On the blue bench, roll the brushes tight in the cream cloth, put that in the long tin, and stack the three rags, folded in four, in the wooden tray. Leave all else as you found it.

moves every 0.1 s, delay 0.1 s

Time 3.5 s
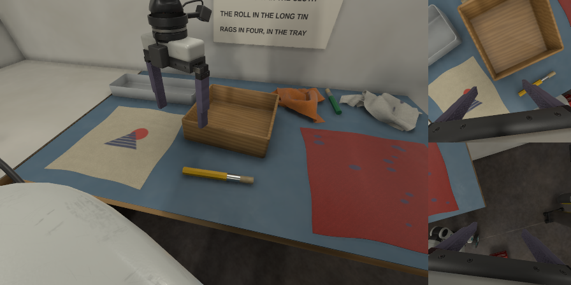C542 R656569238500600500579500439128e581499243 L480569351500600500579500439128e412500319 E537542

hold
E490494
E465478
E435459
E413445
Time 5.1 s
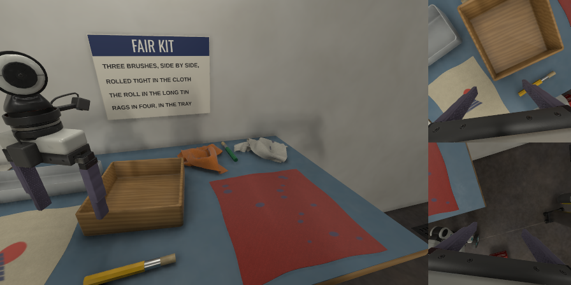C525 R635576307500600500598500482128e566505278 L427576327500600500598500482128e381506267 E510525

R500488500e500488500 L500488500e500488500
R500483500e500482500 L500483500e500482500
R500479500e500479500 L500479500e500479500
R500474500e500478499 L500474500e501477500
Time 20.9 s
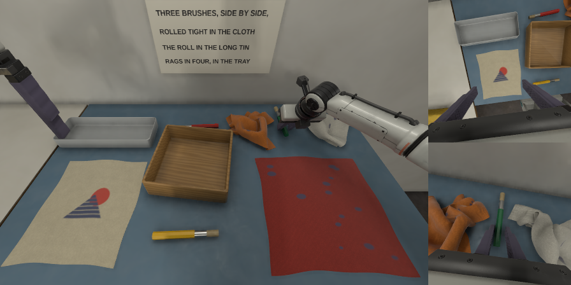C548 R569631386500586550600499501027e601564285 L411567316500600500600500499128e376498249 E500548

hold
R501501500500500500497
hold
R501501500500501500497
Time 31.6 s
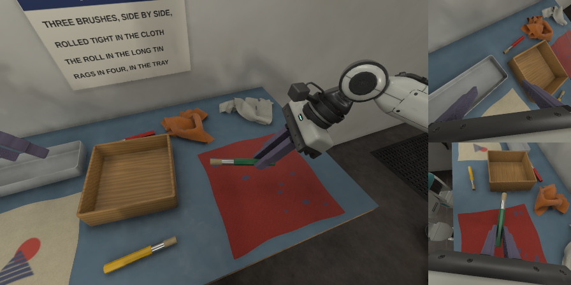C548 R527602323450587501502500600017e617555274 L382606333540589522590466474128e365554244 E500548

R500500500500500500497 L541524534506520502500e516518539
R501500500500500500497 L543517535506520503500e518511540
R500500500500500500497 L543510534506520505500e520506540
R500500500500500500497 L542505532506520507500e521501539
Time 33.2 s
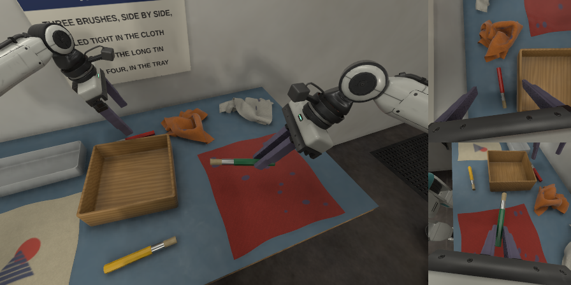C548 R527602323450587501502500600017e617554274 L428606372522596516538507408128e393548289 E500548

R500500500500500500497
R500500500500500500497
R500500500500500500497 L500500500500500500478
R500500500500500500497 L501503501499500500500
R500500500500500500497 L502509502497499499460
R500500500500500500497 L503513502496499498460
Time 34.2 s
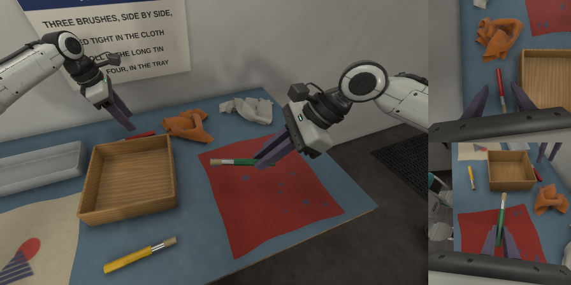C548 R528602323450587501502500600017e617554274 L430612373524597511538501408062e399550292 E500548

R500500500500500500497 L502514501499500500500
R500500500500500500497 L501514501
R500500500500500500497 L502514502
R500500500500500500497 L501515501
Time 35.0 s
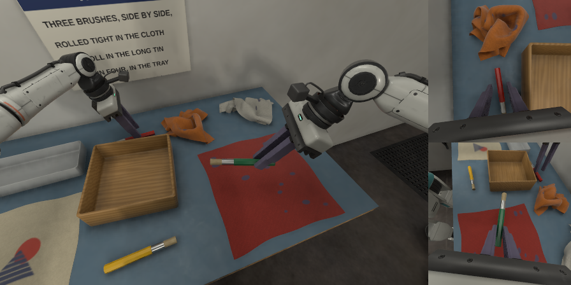C548 R528602323450587501502500600017e617554274 L431626374524597509538499408040e405556294 E500548

R500500500500500500497 L500515500
R500500500500500500497 L500511500
R500500500500500501497
R500500500500500501497
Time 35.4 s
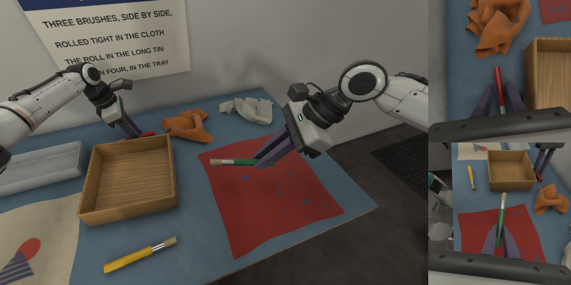C548 R528602323451587501502500600017e617554274 L431631374524597508538498408037e406558294 E500548

R500500500500500500497
R500500500500500500497
R500500500500500500497
R500500500500500500497
R500500500500500500497
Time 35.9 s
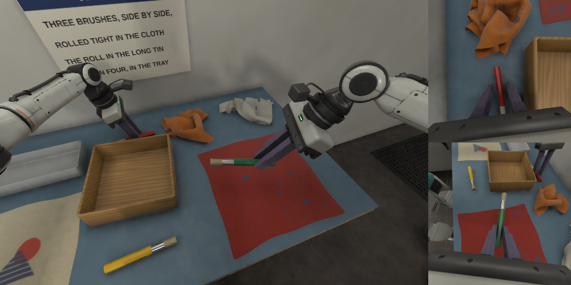C548 R528602323450587501502500600017e618555274 L431631374524597509539499408037e406558294 E500548

R500500500500500500497
R500500500500500500497 L500501500500500500497
R500500500500500500497
R500500500500500500497 L500501500500500500497
R500500500500500500497
R500500500500500500497 L501501500500500499497
R500500501500500500497
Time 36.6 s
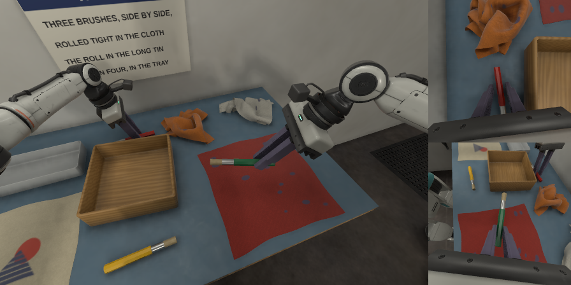C548 R528602323450587501502500600017e618555274 L431631374524597509539499408031e406558294 E500548

R500500501500500500497 L500501500500500500497
R500500500500500500497
R500500500500500500497 L500501500500500500497
R500500500500500500497
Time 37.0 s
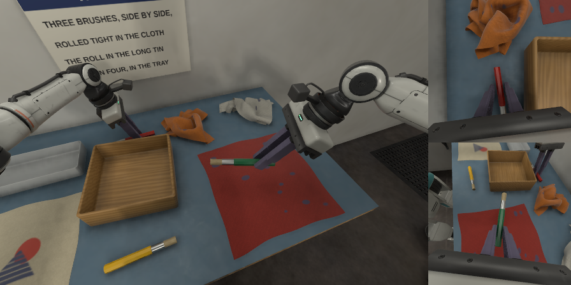C548 R527602323450587501502500600017e618555274 L431631374524597509539499408025e406558294 E500548

R500500500500500500497 L500501500499500500497
R500500500500500500497
R500500500500500500497 L500501500500500500497
R500500500500500500497
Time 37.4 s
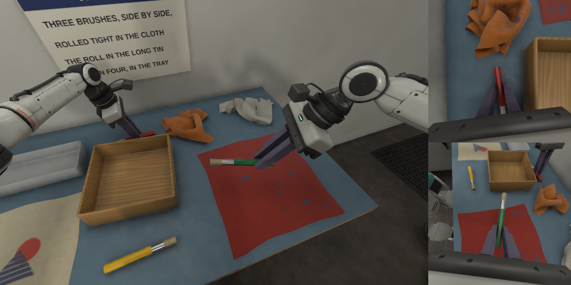C548 R528602323450587501502499600017e618555274 L431631374524597508539498408019e406558294 E500548

R500500500500500500497 L500501500500500500497
R500500501499500500497
R500500501499500500497 L501501500500500500497
R499500500500500500497
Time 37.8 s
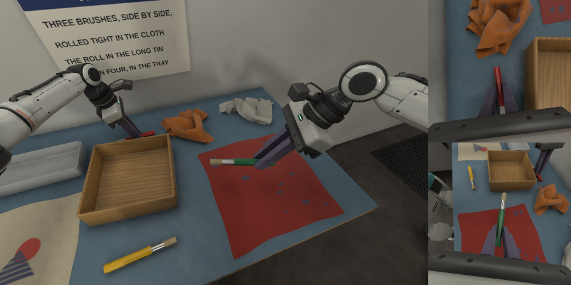C548 R528602323450587501502500600017e617555274 L431631374524597509539499408017e406558294 E500548

R500500499501500500497 L500501500500500500497
R500500500500500500497 L500501500500500500497
R500500501500500500497 L500501500500500500497
R500500500500500500497 L500501500500500500497
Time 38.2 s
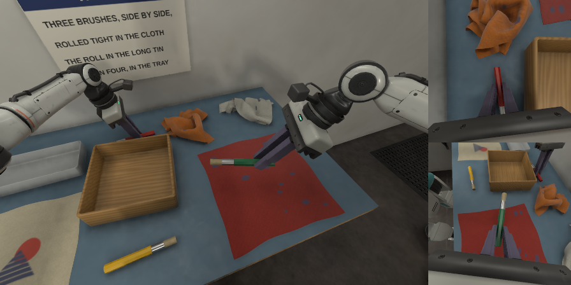C548 R527602323450587501502500600017e617555274 L431631374524597509539499408016e406558294 E500548

R500500500500500500497 L500501500500500500497
R500500500500500500497 L500501500500500500497
R500500500500500500497 L499492500499500500497
R500500500500500500497 L498478499499500500497
R500499500500500500497 L499468499500500499497e489484498
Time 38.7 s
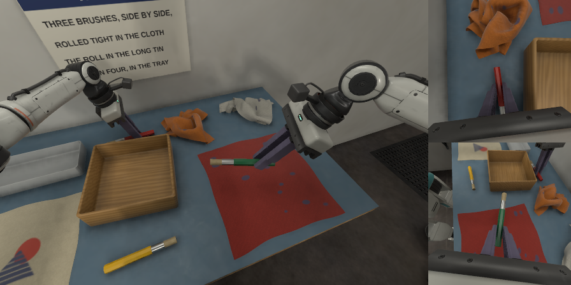C548 R528602323450587501502500600017e617555274 L431629374524597508539498408016e406557294 E500548

R500499500500500500497 L499467498500500500497
R500500500500500500497 L499470498500500500497
R500500500500500500497 L500473499500500500497
R500500500500500500497 L500477498500500500497
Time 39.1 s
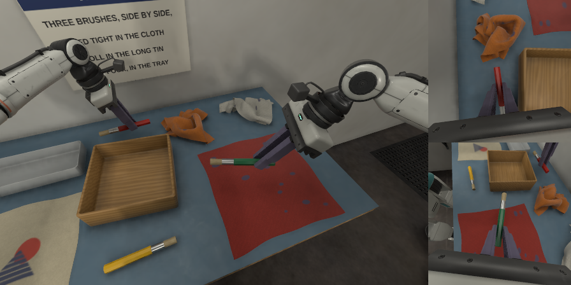C548 R527602323450587501502500600017e617554274 L430615373524597509539499408016e402551293 E500548

R500500500500500500497 L501482498500500500497
R500500500500500500497 L501487497500501500497
R500500500500500500497 L503490495500501500497
R500500500500500500497 L505492491500502500497
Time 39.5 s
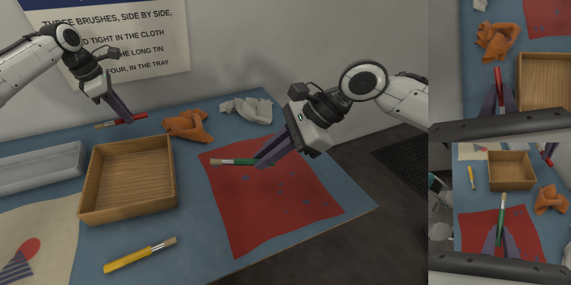C548 R527602323450587501502500600017e617554274 L431608372524597509538499408016e400548293 E500548

R500500500500500500497 L508493487500503500500
R500500500500500500497 L511493484501504500497
R500500500500500500497 L513494481501505500497
R500500500500500500497 L515495476501506500497
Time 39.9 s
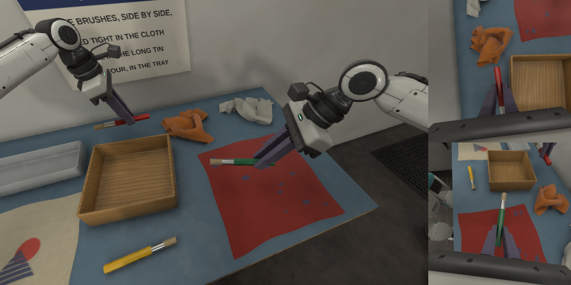C548 R527602323450587501502500600017e617554274 L435604366524597509533501406016e395548290 E500548

R500500500500500500497 L518495473501507500497
R500500500500500500497 L520495471501507500497e486499488
R500500500500500500497 L522496469501508500497
R500500500500500500497 L524496466502509501497
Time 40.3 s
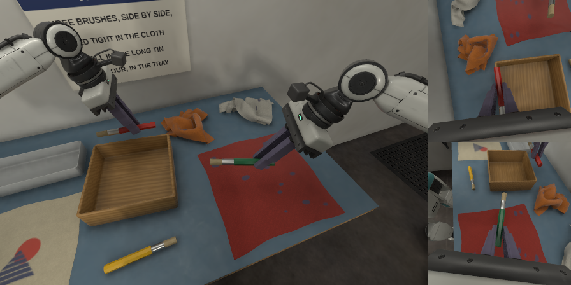C548 R527602323450587501502500600017e617555274 L444602352524597509522504402016e387549284 E500548

R500500500500500500497 L526497464502510501497
R500500500500500500497 L527498462502510500500
R500500500500500500497 L528499461501510500497
R500500500500500500497 L521499471501508500497
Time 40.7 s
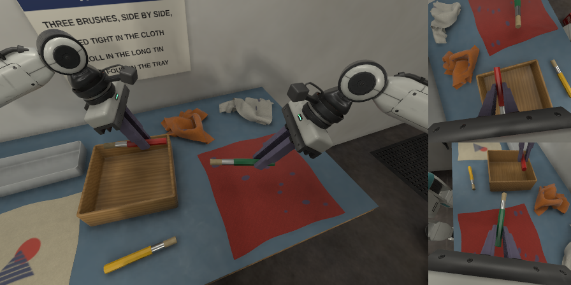C548 R527602323450587501502500600017e617555274 L454601337524597509509507401016e384549281 E500548

R500500500500500500497 L509499487500504500497
R500500500500500500497 L502500498499501500497
R500500500500500500497 L500500501499500500497
R500500500500500500497 L500500500500500500497
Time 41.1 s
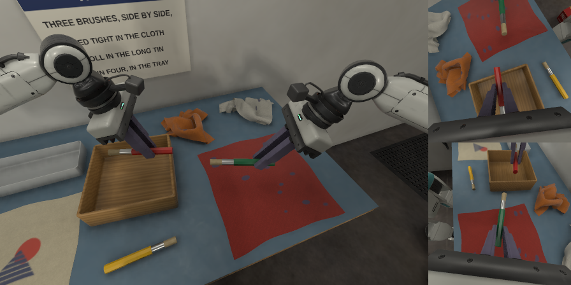C548 R527602323451587501502500600017e617555274 L458601332524597508504508400016e384550280 E500548

R500500500500500500497 L500500500500500500497 E508500
R500499500500500500497 L500500500500500500497 E528499
R500500500500500500497 L500500500500500500497 E557498
R500500500500500501497 L500500500500500500497 E589497
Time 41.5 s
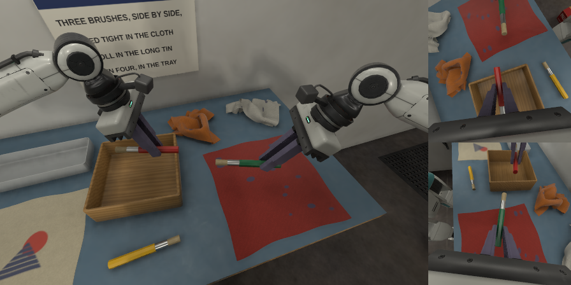C548 R534602321451587504508500600017e620555266 L465601334525597507497508400016e387550288 E504548

R500500500500500500497 L500500500500500500497 E617496
R500500500500500500497 L500500500500500500497 E638495
R500500500500500500497 L500500500500500500497 E650494
R500500500500500500497 L500500500500500500497 E653494
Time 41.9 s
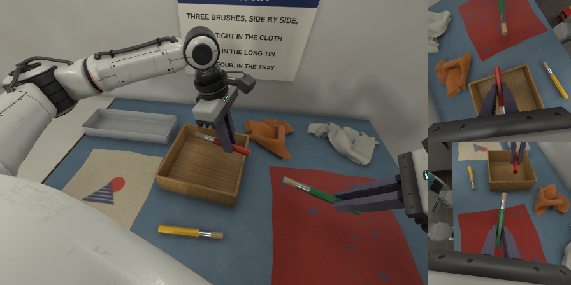C546 R578603285461587531563500577017e619555191 L529602335524597492441508420016e439550341 E538547

R500500500500500500497 L500499500500500500497 E645494
R500500500500500500497 L500500500500500500497 E628495
R500500500500500500497 L501500500500500500497 E603496
R500500500500500500497 L500500500500500500497 E571498
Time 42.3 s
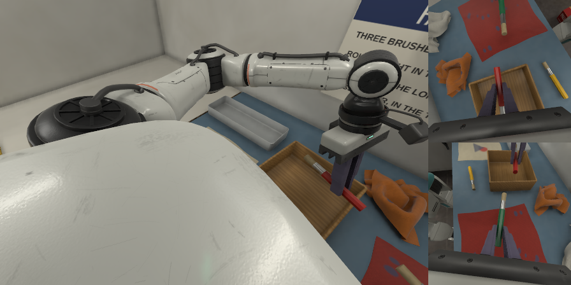C545 R595603237483587547594500534017e581556135 L579602304517597480408508461016e504551356 E569545

R500500500500500500497 L500500500500500500497
R499499500500500500497 L500500500500500500497
R500499500500500500497 L500500500500500500497
R500500500500500500497 L500500500500500500497
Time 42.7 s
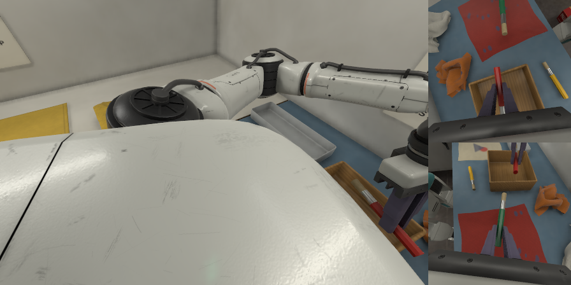C545 R595603219492587549599500516017e563556122 L591602288513597478403508479016e527551352 E580545

R500500500500500500497 L500500500500500500497
R500500500500500500497 L500500500500500500497
R500500500500500500497 L500500500500500500497
R500500500500500500497 L500499500500500500497 B500500498
R500500500500500500497 L500499500500500500497 B498500491
R500500500501500500497 L500500500500500500497 B495500479
R500500499501500500497 L500500499500500500497 B492500467
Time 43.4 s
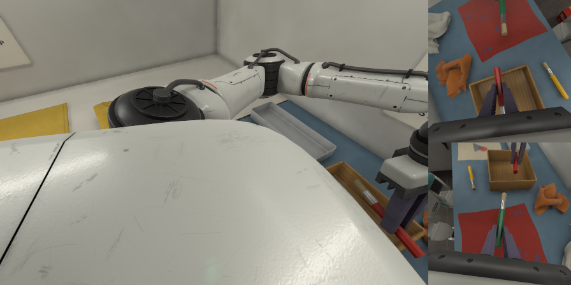C545 R595603219492587549599500516017e562556122 L591602288512597477403508479016e527551352 E580545

R499500498500500500497 L500499499500500500497 B490500456
R499500499500500500497 L500499499500500500497 B488501447
L500500499500500499497 B486501439
R500499499500500500497 L500500500500500499497 B484501432
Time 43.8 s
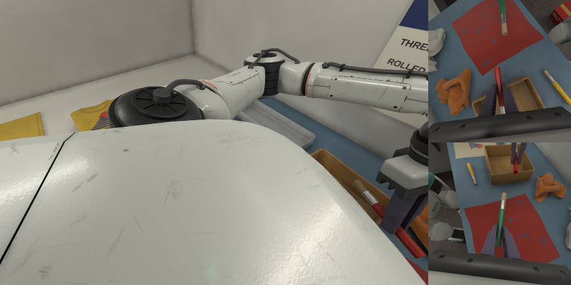C545 R595603218492587549599500516017e562556121 L591602288512597477403507479016e527551352 E580545

R500499499500500500497 L500500500500500500497 B483501428
R500500500500500500497 L500499499500500500497 B483501426
R500500500500500500497 L500500500500500500497 B484501425
R500500500500500500497 L500500500500500500497 B484501427
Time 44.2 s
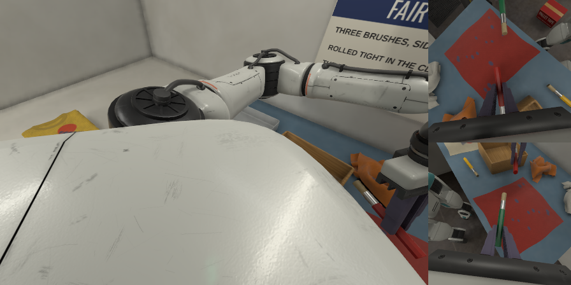C545 R595603218492587549599500516017e562556121 L591602288513597477403508479016e527551352 E580545

R500500500500500500497 L500500500500500500497 B484501431
R499500501500500500497 L500500500500500500497 B486501437
R499500501500500500497 L500500501500500500497 B488501445
R500500501499500500497 L500500501500500500497 B490501454
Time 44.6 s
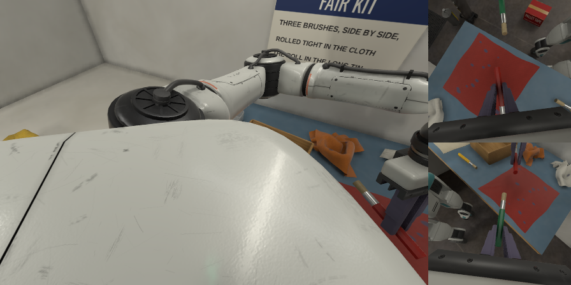C545 R595603218492587550599500516017e562556121 L591602288512597477403508479016e528551352 E580545

R500500501499500500497 L500500501500500499497 B492500465
R500500501500500500497 L499500501500500499497 B494500476
R501500500500500500497 B497500488
R501500501500500500497 L500500501 B494500497
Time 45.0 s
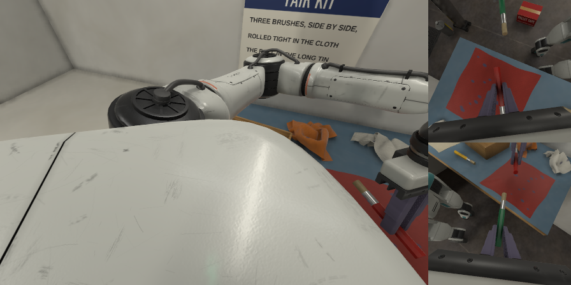C545 R595603219492587549599500516017e562556122 L591602288513597478403508479016e527551353 E580545

R501500501500500500497 B482500501
R499500500500500500497 L499499500500500500497 B467500501
R497498499500500500497 L497497499500500500497 B459500500
R498499499500500500497 L498498499500500500497 B461500499
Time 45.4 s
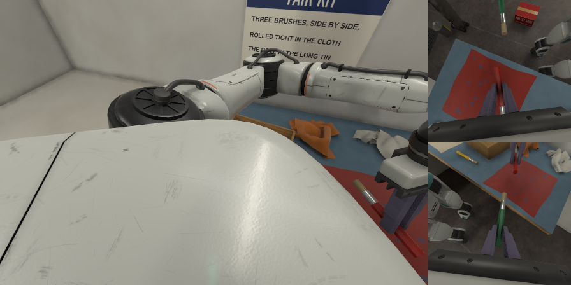C545 R595603219492587549599500516017e562556121 L591602288512597477403508479016e526551352 E580545

R501500500500500500497 L501501500500500500497 B473500500
R501501501500500500497 L502502501500500500497
R502501501500500500497 L502501501500500500497 B500500507
R502502500500500500497 L502501500500500501497 B502500517
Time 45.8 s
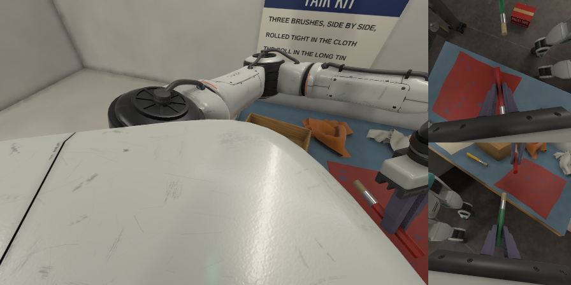C545 R595603219493587549599500516017e563556122 L591602288513597477403508479016e528551353 E580545

R500500500500500500497 L500500500500500500497 B501500528
R499499501500499500497 L498499501500500500497 B500500539
R500500501500499500497 L499500502500499500500 B500500549
R500500501500500500497 B500500557
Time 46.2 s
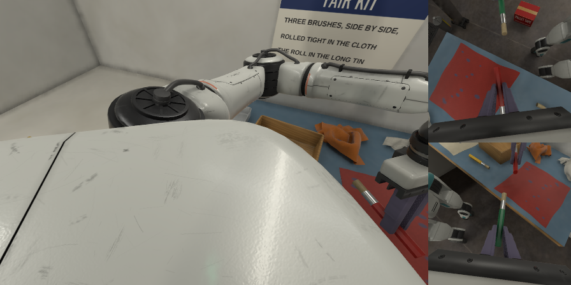C545 R595603219492587549599500516017e562556122 L591602288513597478403508479016e527551353 E580545

R500499501500500500497 B500500564
R500499501500500500497 B499500569
R500500500500500500497 B499500573
R499500500500500500497 B500500575
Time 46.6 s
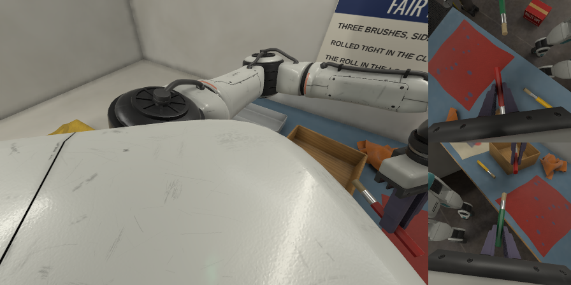C545 R595603219492587549599500517017e562556122 L591602289513597478403508478016e527551353 E580545

R499500500500500500497 L499500500500500500497 B500500576
R500500500500500500497 L500500500500500500497 B500500575
R500500500500500500497 L500500500500500500497 B500500572
R500500500500500499497 L500500500500500500497 B500500567
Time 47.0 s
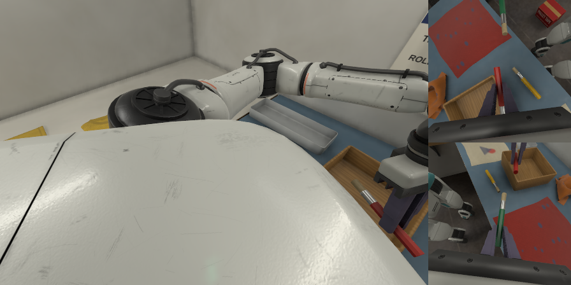C545 R595603219491587549599500517017e565556124 L591602289513597477403508478016e523551354 E580545

R500500500500500499497 L500500500500500500497 B500500560
L500500500500500500497 B500500552
R500499499501501500497 L500500499501500501497 B500500544
R500500499501501500497 L500500499501500501497 B500500534
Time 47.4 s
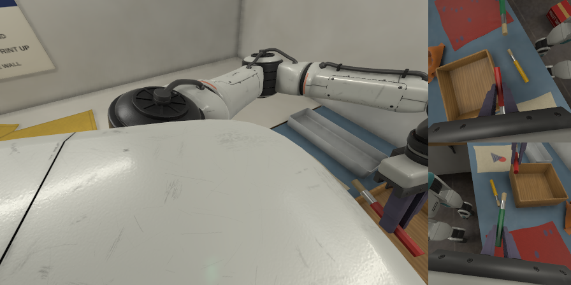C545 R595603219492587549599500517017e564556123 L591602289513597477403508478016e525551353 E580545

R500500499 L500499499500501500497 B500500523
R500500499500500500497 L500499500500501500497 B500500512
R500500499500500500497 L501500499500500500497 B501500508
R501500499500500500497 L501500499500500500497 B504500516
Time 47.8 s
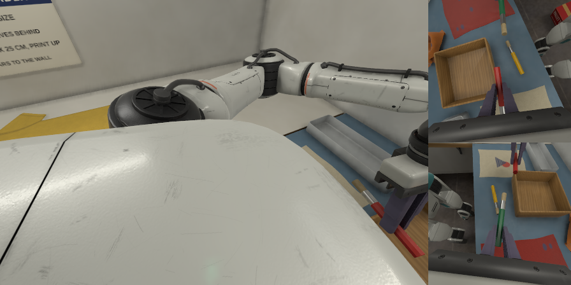C545 R595603219492587549599500516017e562556121 L591602288513597477403508479016e527551352 E580545

R501500500500500500497 L500501500500500500497 B508500532
R500500502500500500497 L500501502500500500497e498497502 B512501547
R500500502500500500497 Le498497502 B514501558
R500500501500500500497 L500499501 B515501564
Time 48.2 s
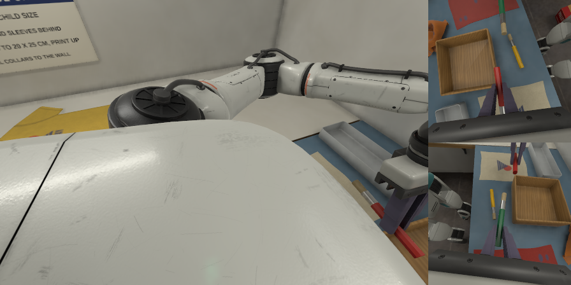C545 R595603219493587550599499516017e562556122 L591602288513597478403508479016e527551353 E580545

R500500500500500500497 B515501565
R500500500500500500497 L500500500500499500500 B515501561
R500500500500500500497 B513500553
R500500499500500500497 B509500540
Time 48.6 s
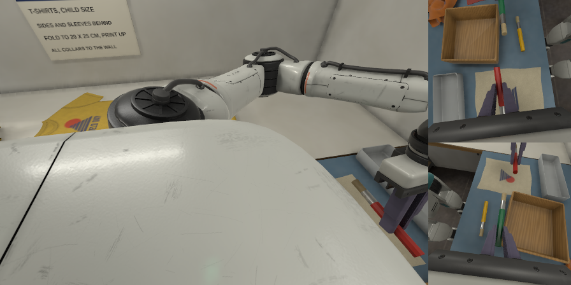C545 R595603219492587549599500516017e562556122 L591602289513597477403508478016e527550353 E580545

R499499499500500500497 L499500499500501500497 B505500524
R499499499500500500497 L499499499501501500497
L500499499501500500497
L501500499500500500497
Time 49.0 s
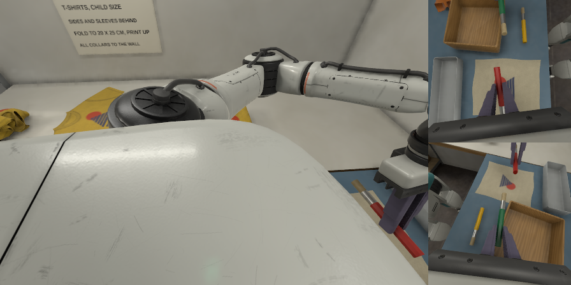C545 R595603219492587549599500516017e562556122 L591602288513597477403508479016e527550352 E580545

R500500499 L500500500500500500497
R500500500500500500497 L500500500500500500497
R500500500500500500497 L500500500500500500497
R500500500500500500497 L500500500500500500497
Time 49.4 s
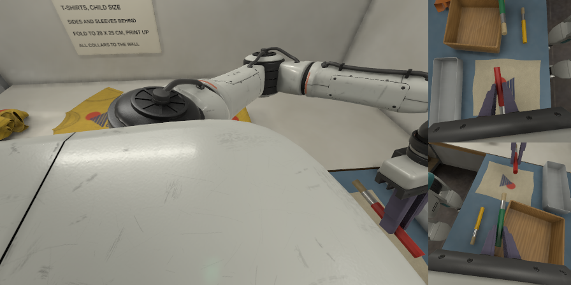C545 R595603219492587549599500516017e562556121 L591602288513597478403508479016e527550352 E580545

R500500500500500500497 L500500500500500500497
R500500500500500500497 L500500500500500500497
R500500500500500500497 L500500500500500500497
R500500500500500500497 L500500500500500500497
R500500500500500500497 L500500500500500500497
R500500500500500500497 L500500500500500500497
R500500500500500500497 L500500500500500500497
R500500500500500500497 L500500500500500500497
R500500500500500500497 L500500500500500500497
R500500500500500500497 L500500500500500500497
R500499500500500500497 L500500500500500500497
R500499500500500500497 L500500500500500500497
R500500500500500500497 L500500500500500500497
R500500500500500500497 L500500500500500500497 E497500
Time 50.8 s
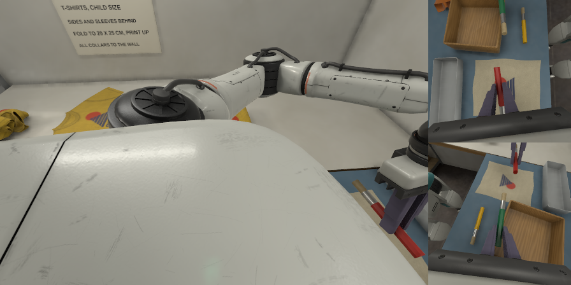C545 R595603219492587549599500516017e562556122 L591602288513597478403508479016e527551353 E580545

R500500500500500500497 L500500500500500500497 E479504
R500500500500500500497 L500500500500500500497 E449511
R500500500500500500497 L500500500500500500497 E415519
R500500500500500500497 L500500500500500500497 E387526
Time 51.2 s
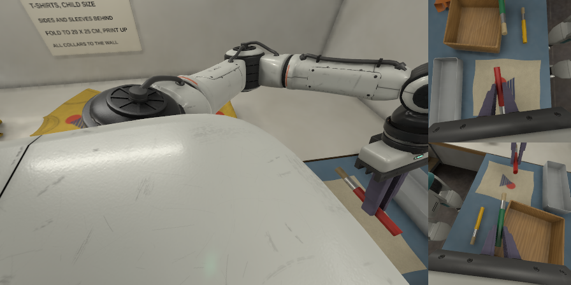C546 R596603231486587547596500529017e576555131 L583602300516597479406508467016e511550355 E573547

R500500500500500500497 L500500500500500500497 E368530
R500500500500500500497 L500500500500500500497 E363531
R500500500500500500497 L500500500500500500497 E373529
R500500500500500500497 L500500500500500500497 E396523
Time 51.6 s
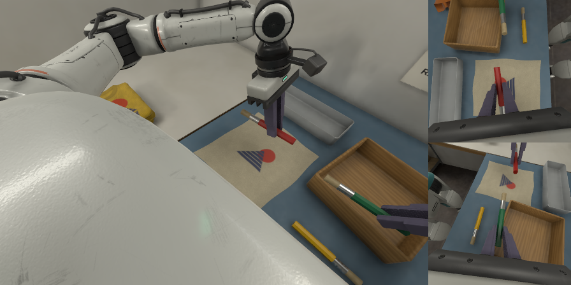C554 R580600284463587532566500575017e617553189 L533599336524597491439508422016e443548344 E540554

R500500500500500500497 L500499500500500500497 E429516
R500500500500500500497 L500499500500500500497
R500499500500500500497 L500500500500500500497
R500499500500500500497 L500500500500500500497
